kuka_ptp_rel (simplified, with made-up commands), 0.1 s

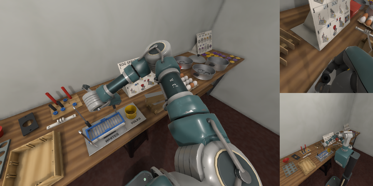R joints 104 28 -121 111 -117 94 -14, 542 -125 141, 31 5 -95, 25 -97 3, 5, tips 15 34 124, 16 62 125, 6 45 63, -10 43 56, -22 42 51. Torso joints 740. Base. Head -35 45. Camera 121 -50 624, 58 -40 -71, -57 -82 0

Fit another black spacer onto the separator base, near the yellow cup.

PTP_REL {A1 -1.49, A2 -0.43, A3 -0.64, A4 -0.89, A5 -1.08, A6 -0.68, A7 0.76}
GRIP(0.0)
